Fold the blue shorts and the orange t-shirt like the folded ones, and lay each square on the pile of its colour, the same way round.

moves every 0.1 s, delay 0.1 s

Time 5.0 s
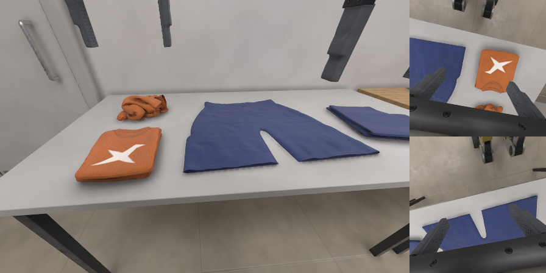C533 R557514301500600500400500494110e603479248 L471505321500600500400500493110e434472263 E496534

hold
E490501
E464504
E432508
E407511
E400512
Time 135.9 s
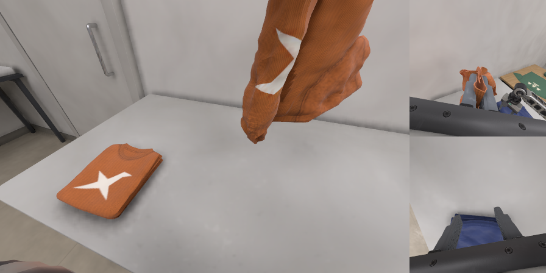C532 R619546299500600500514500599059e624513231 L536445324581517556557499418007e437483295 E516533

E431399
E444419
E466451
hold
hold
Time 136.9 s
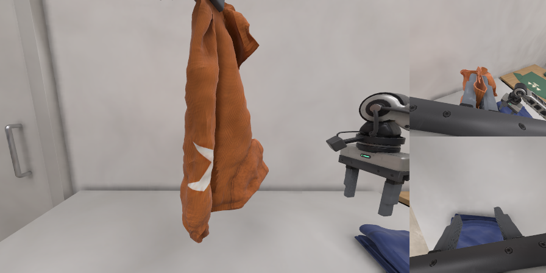C509 R594556328500600500486500599059e618523264 L507454329563517576577499436007e421493274 E500510

hold
hold
hold
hold
hold
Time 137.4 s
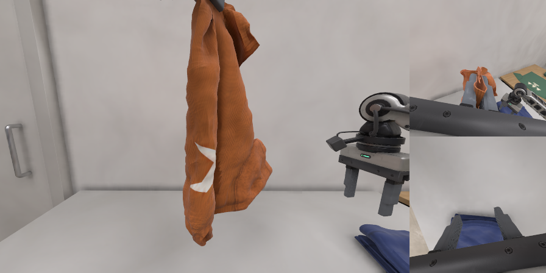C509 R594556328500600500486500599059e618523264 L507454329563517576577499436007e421493274 E500510

hold
hold
hold
hold
hold
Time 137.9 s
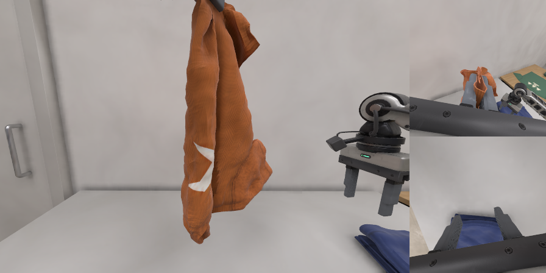C509 R594556328500600500486500599059e618523264 L507454329563517576577499436007e421493274 E500510

hold
hold
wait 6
R500501500e501498499 Le497496498
Re502496499 Le495494498
Re502494499 Le494494500
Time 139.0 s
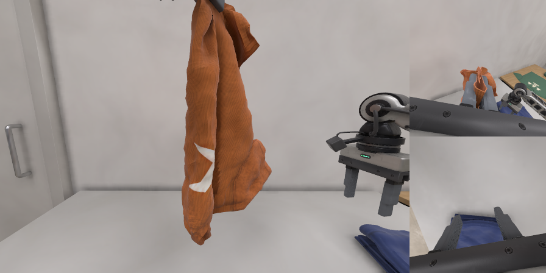C509 R594556328500600500486500599059e618523264 L508455329563517576577499436007e420493274 E500510

Re502493499 L499501500e493493502
Re503492498 L499501501e492492502
Re503491498 Le492490502
Re503489498 L500501500e491489501
Re503488498 Le491488501
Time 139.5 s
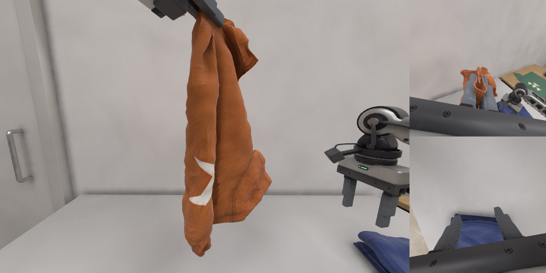C509 R594564328500600500486500599059e620526263 L507463329563517576577499436007e415495274 E500510

Re503488498 Le492488502
Re503487498 Le492488502
Re503487498 Le492487502
Re502486499 Le492486502
Re502485499 Le493486502
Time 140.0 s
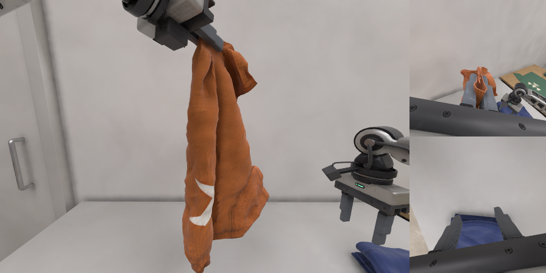C509 R594574328500600500486500599059e621530262 L507473329563517576577499436007e411499275 E500510

Re502486499 Le493486501
Re502486499 Le494487501
Re501486500 Le494488502
Re501487500 Le495488502
Re501488500 L500499500e496489502
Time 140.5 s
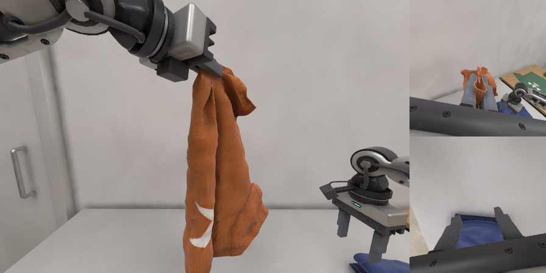C509 R594586328500600500486500599059e622533262 L507484329563517576577499436007e408504276 E500510

Re501490500 Le497491501
R500499500e500492500 Le498493501
Re500494500 Le499495501
hold
Re500498500 Le500497500
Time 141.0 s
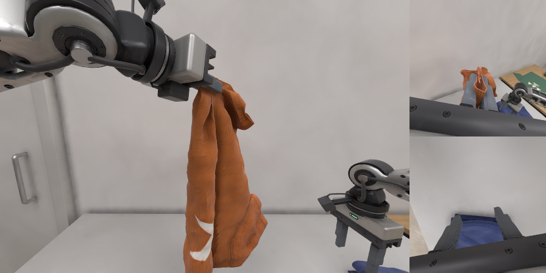C509 R594592329500600500486500599059e622535262 L507491329563517576577500436007e406506277 E500510

hold
hold
hold
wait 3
E500501
E500514
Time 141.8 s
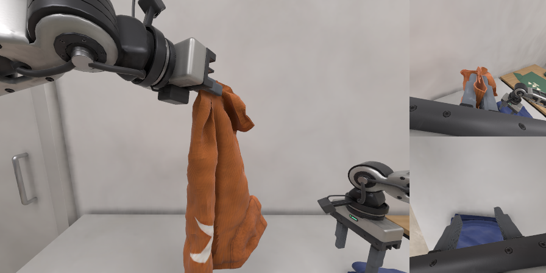C509 R594593329500600500486500599059e622535262 L507492329563517576577499436007e406506277 E500510

E500537
E500559
E500565
E500549
hold
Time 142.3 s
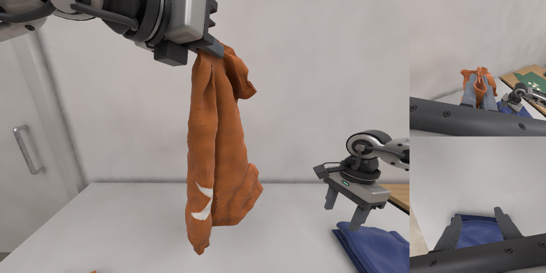C523 R594587328500600500486500599059e623530262 L508486329563517576577499436007e406501277 E500523

hold
hold
hold
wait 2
L500500500500500502500
L500500500499501504500
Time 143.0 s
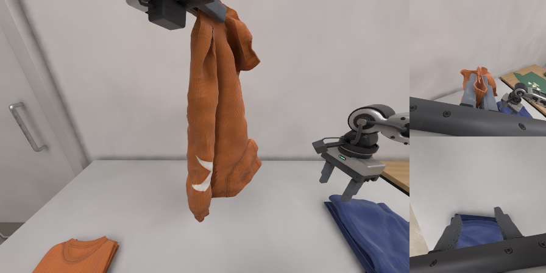C526 R594586328500600500487500599059e623528262 L508485329563518576577500436007e406499277 E500527

L501500499498501506500
L501501499498502509500
L501501499497502512500
L501502499496503515500
L501503498495504517500
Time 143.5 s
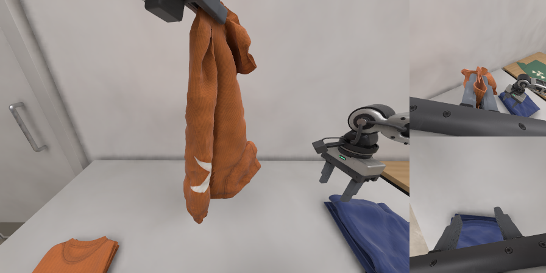C526 R594586328500600500487500599059e623528262 L508485329562529573575508434007e408496277 E500527

L501502498495504518500
L501502498495504518500
L501502498495503518500
L501501499495503518500
L501501499496504518500
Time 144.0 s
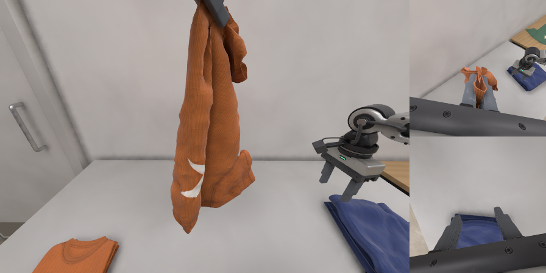C526 R594586328500600500487500599059e623528262 L508487328553556564564525427007e418490277 E500527

L501501499499508516500
L501501499502511514500
L500501500503512513500
L500501500503513513500
L501501500504514513500
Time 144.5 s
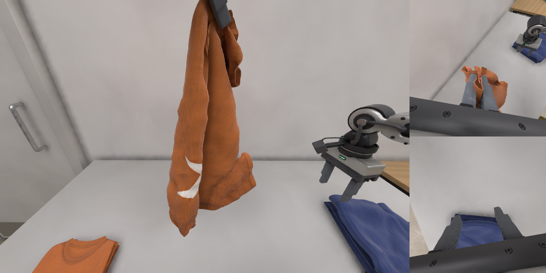C526 R594586328500600500487500599059e623528262 L509487327543571556538541417007e428487279 E500527

L501501499504514513500
L500501499504514513500
L501501499504514513500
L501501500503513512500
L500500500503513513500
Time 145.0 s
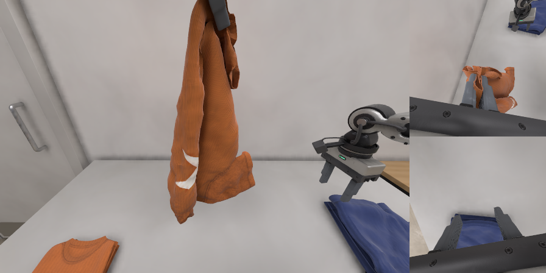C526 R594586328500600500487500599059e623528262 L509488327538578550504553415007e433486280 E500527

L500500500504514513500
L501500499504514513500
L500500500503513512500
L500500500503512511500
L500500500503510510500
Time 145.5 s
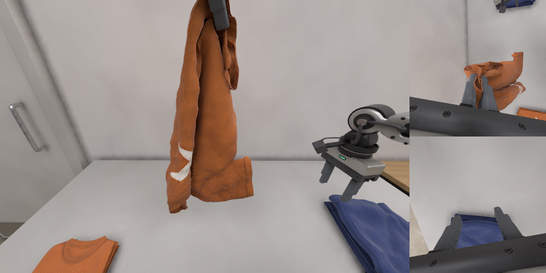C526 R594586328500600500487500599059e622528262 L510488327532583546470555422007e439485280 E500527

L500500500503508508500
L500500500502506505500
L500500500501504503500
hold
hold
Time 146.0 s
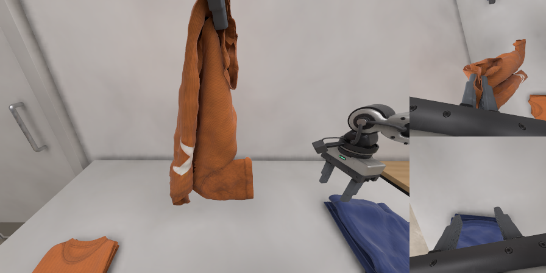C526 R594586328500600500487500599059e623528262 L510488327528585545455553428007e441485280 E500527

hold
L500500499500501501500
L500500499501504503500
L500500500502507504500
L500500500503510506500
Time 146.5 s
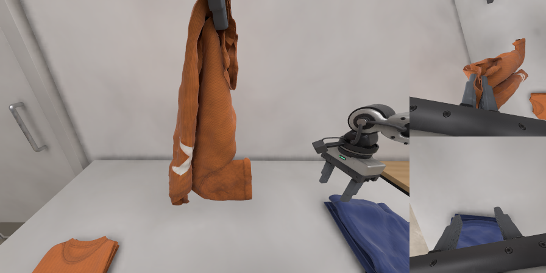C526 R594586328500600500487500599059e623528262 L510488327528585545451553431007e441485280 E500527

L500500500504513508500
L500500500505515508500
L500500500506516509500
L499499500506517509500
L500499499505517509500
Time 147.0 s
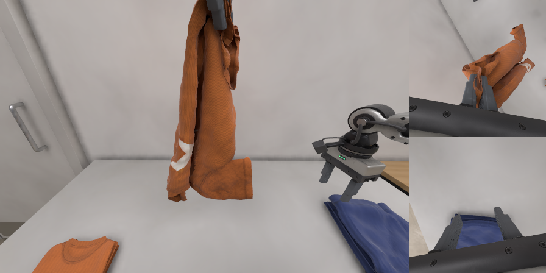C526 R594586328500600500487500599059e623528262 L510488327527585546427549452007e442485280 E500527

L500500499505516509500
L501500500505516509500
L500500500505516509500
L500500500505516509500
L500500499506516509500
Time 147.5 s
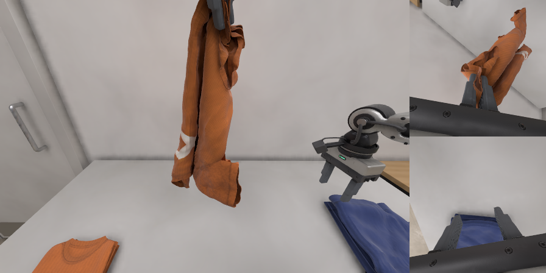C526 R594586328500600500487500599059e623528262 L510488326527585545411539479007e442486281 E500527

L500500499506516509500
L500500500505516509500
L500500500505516509500
L500500500505516509500
L500500499505516509500
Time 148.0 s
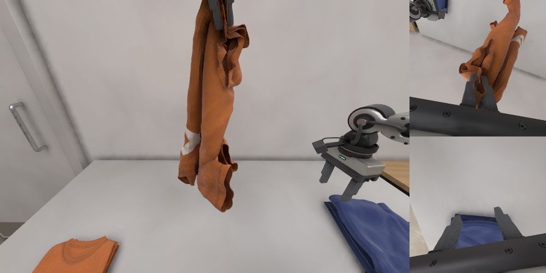C526 R594586328500600500487500599059e623528262 L510488326526585546404522514007e442486281 E500527

L500500499505516509500
L501500500505514508500
L501500500504511506500
L500500500503508504500
L500499500502505503500
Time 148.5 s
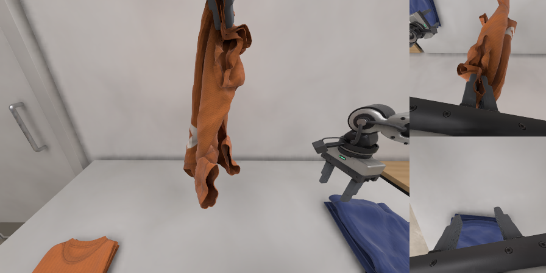C526 R594586328500600500487500599059e622528262 L510489326526585546408506539007e442487282 E500527

L500499500
hold
hold
hold
hold
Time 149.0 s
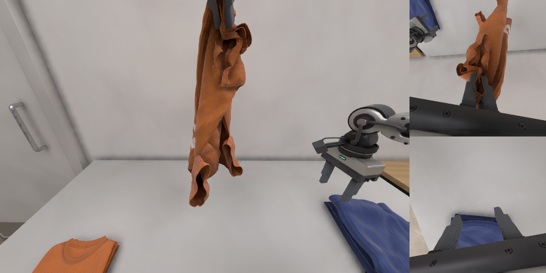C526 R594586328500600500487500599059e623528262 L510488326526585547409504542007e443487281 E500527

hold
hold
hold
hold
L500500500500501500500
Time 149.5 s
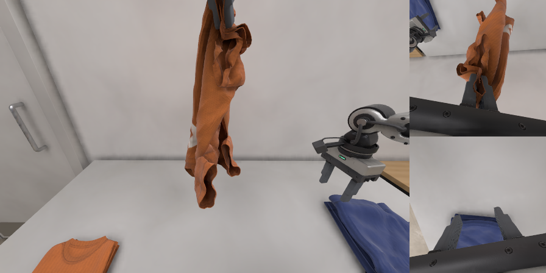C526 R594586328500600500487500599059e623528262 L510488326526585547409504542007e443487281 E500527

hold
hold
hold
hold
hold
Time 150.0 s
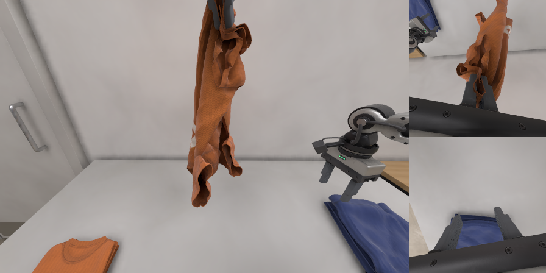C526 R594586328500600500487500599059e623528262 L510488326526585546410505543007e442487282 E500527

hold
hold
hold
hold
hold
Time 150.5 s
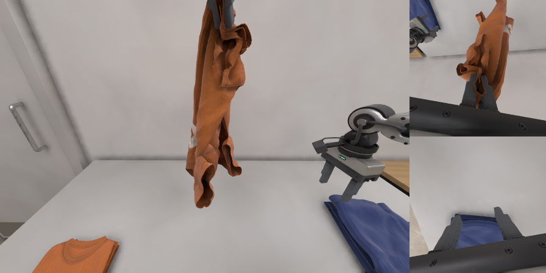C526 R594586328500600500487500599059e623528262 L510488326526585546410505543007e442487282 E500527

hold
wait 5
R500500500500501500500
R500500500499503501500
R499500500499507502500
R499500501498510503500
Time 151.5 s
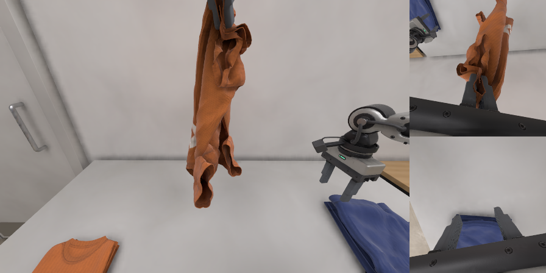C526 R594586328498600499492501600059e622528262 L510488326526585546410505543007e442487282 E500527

R499500501498513504500
R498500501497515504500
R498500501496519505500
R498500502496522506500
R497500502496525507500
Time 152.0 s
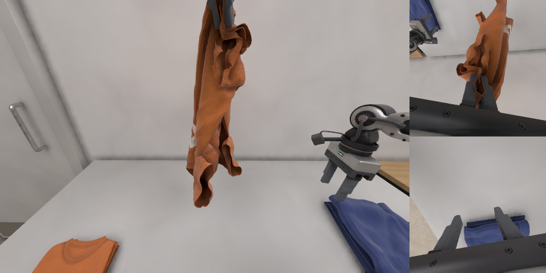C526 R593586329488599495524508597059e622529263 L510488326526585546410505543007e443487282 E500527

R497500502496526507500
R497500502495526507500
R496500502495526507500
R496500501496526507500e503499494
R497500501496527507500
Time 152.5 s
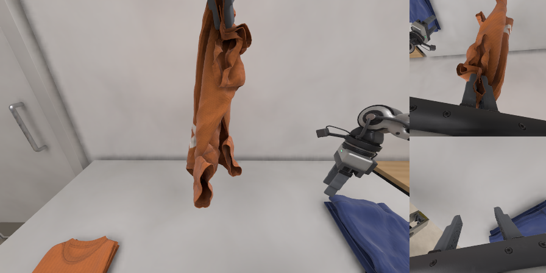C526 R591586330474596496562520576059e622530262 L510488326526585546410505543007e442487282 E500527

R496500502495527507500
R496500502495526508500
R496500502496526508500
R496500501495526507500
R495500501495526507500
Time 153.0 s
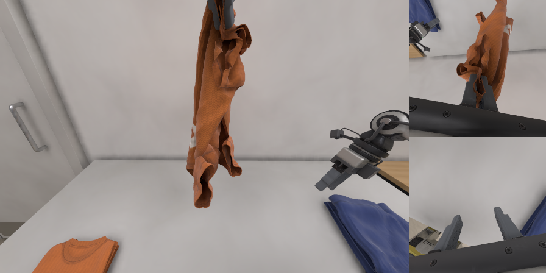C526 R589586331459591505588537529059e625532257 L510489326526585546410505543007e442487282 E500527

R495500502495526507500
R495500501492524509500
R496500501489521512500
R495500502486519514500
R494500502485518515500
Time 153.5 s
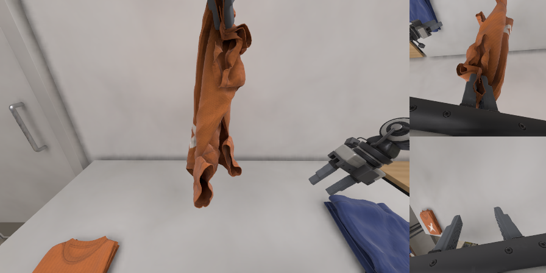C526 R587586332448585511584553486059e626533255 L510489326526585546410505543007e442487282 E500527

R494499501485518515500
R495499501485517515500
R494499501485517515500
R494499502484517515500e499502501
R494499501485518515500e501502499
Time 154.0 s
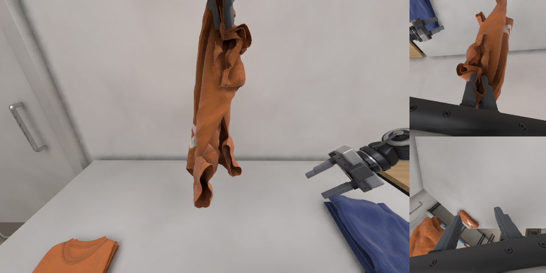C526 R583586332428569509554563444059e626536256 L510489326526585546410505543007e442487282 E500527

R493499501485518515500
R493500501485517515500
R493499502485517515500
R493498501485517515500
R493498501485518515500
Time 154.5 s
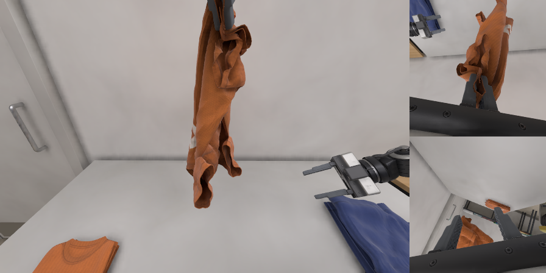C526 R579585333414548519508549413059e627539253 L510489326526585546410505543007e442487282 E500527

R493498501485518515500
R492498501485517515500
R492499501486516515500
R493499501487516514500
R494499501488514512500
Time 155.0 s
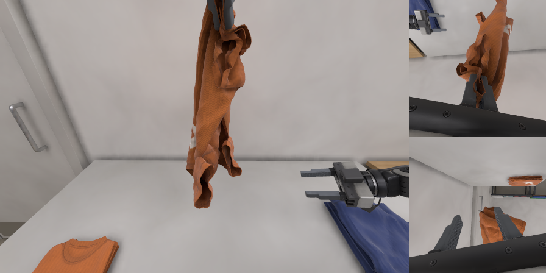C526 R575584334412530537468520408059e629541247 L510489326526585546410505543007e442487282 E500527

R495498500490511510500
R496499500492509507500
R497499501494507506500
R497499500496504504500
R498500500498502502500
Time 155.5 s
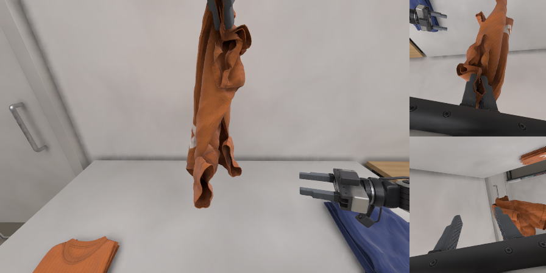C526 R573584334415525547452501412059e630541243 L510489326526585546410505543007e442487282 E500527

R500500500499501501500
hold
hold
hold
R498501500501501501500
R495502500502502501500
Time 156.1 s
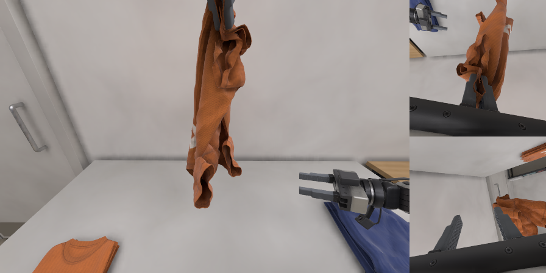C526 R573584334416524548451500413059e630541243 L510489326526585546410505543007e442487282 E500527

R491503499502504503500
R487504498504505505500
R482506498506506506500
R479506498506508507500
R478506498506509508500
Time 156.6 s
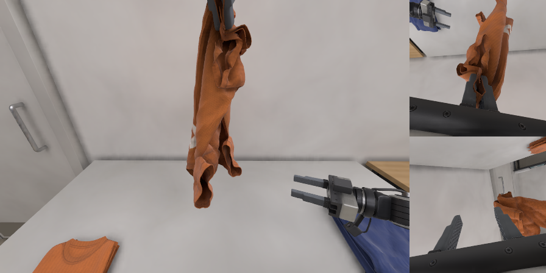C526 R565586334419513557443502418059e630544243 L510489326526585546410505543007e442487282 E500527

R478507498507509508500
R477506498508509508500
R478504499507509508500e495513514
R479503500507509508500
R479502501508509508500
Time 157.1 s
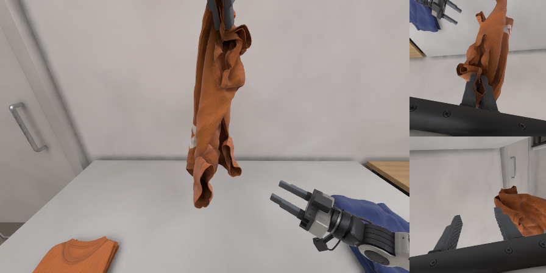C526 R553589333429493570430501429059e627551249 L510489326526585546410505543007e442487282 E500527

R479502500508509507500
R480501500508509507500
R480500501508509506500
R480499501509509505500
R480499501509509505500
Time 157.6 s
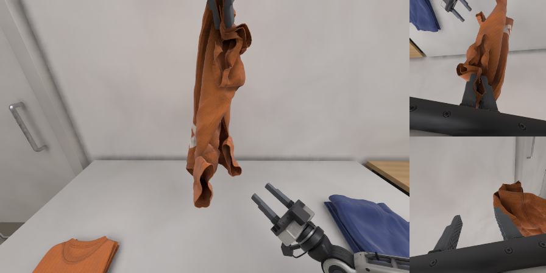C526 R541589333444473578418501442059e620564258 L510488326526585546410505543007e442487282 E500527

R481498501509509505500
R481498502510509505500
R481497502510509505500
R481496502509509505500
R481495503509509505500e472522514
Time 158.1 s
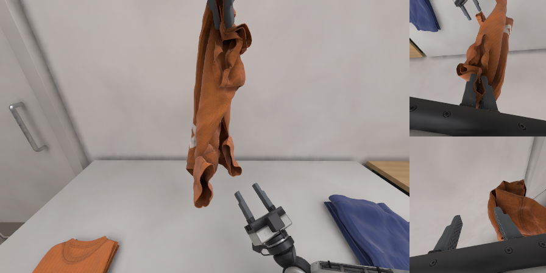C526 R531588334462454580409502458059e607579265 L510489326526585546410504543007e442487282 E500527

R481495503509509505500e470520514
R482494504509508505500
R485493505508507504500
R487492506506506502500
R491493505504504501500
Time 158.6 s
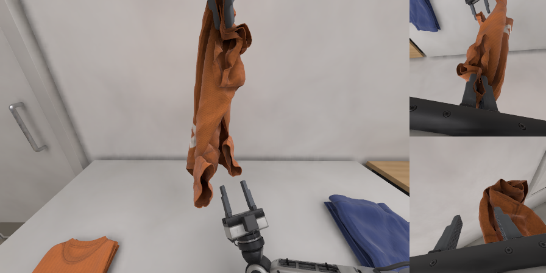C526 R522585336478439576404500472059e595587270 L510488326526585546410504543007e443487282 E500527

R495495503502502501500
R498497502501501500500
hold
hold
hold
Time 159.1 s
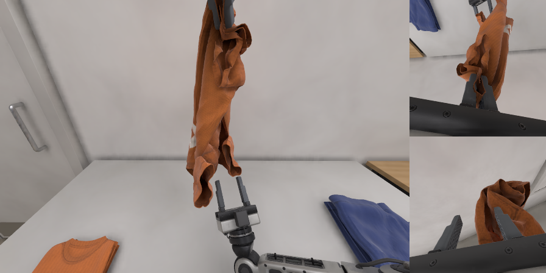C526 R519583338482436574403500476059e590588272 L510488326526585546410505543007e442487282 E500527

R500498500500499500497
R500497501500498500494
R500494502500497500500
R500492503500496500496
R500491504500495500500
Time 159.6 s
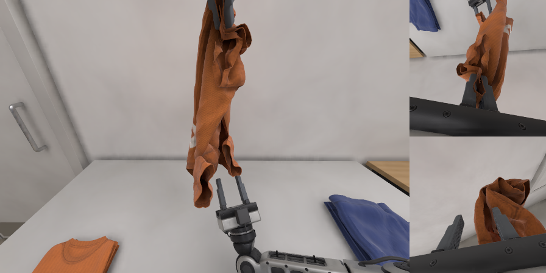C526 R519581338478436573404500472049e592587273 L510488326526585546410505543007e442487282 E500527

R500490504500496500500
R499490504500497500500
R499490505500498500500
R498490506
R498490506e500494506
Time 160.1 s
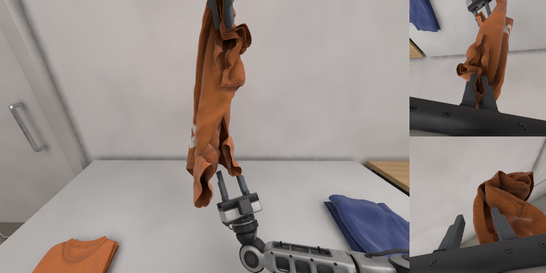C526 R519575341474436572406500467049e594584274 L510488326526585546410505543007e442487282 E500527

R497489506
R497489507
R498492506
R499494504
hold
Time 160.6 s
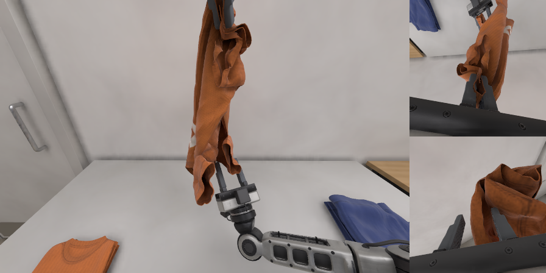C526 R517570344474436572406500467049e594581277 L510488326526585546410505543007e443487282 E500527

hold
hold
hold
hold
hold
hold
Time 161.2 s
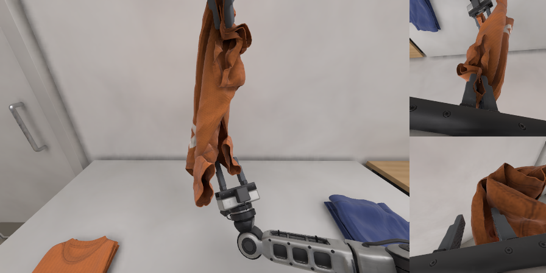C526 R517570344474436572406500467049e594581277 L510488326526585546410505543007e443487282 E500527

hold
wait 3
R498497503
R497495505
R497495505
R497496505500500500493
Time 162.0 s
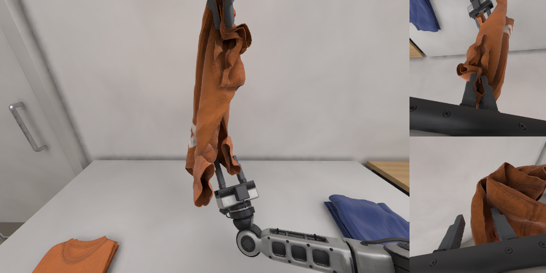C526 R517569346475436572406500467049e593581278 L510488326526585546410505543007e443487282 E500527

hold
R499499501
R499500500500500500490
hold
hold
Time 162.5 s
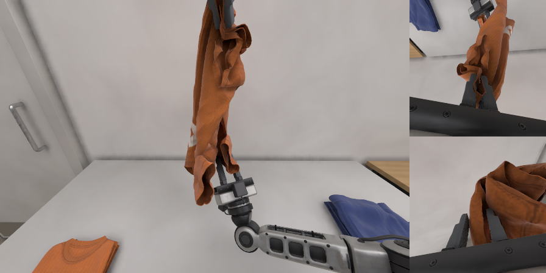C526 R516568347475436572406500467032e592581278 L510488326526585546410505543007e443487282 E500527

R500500500500500500489
R499500500
hold
hold
R500500500500500500490
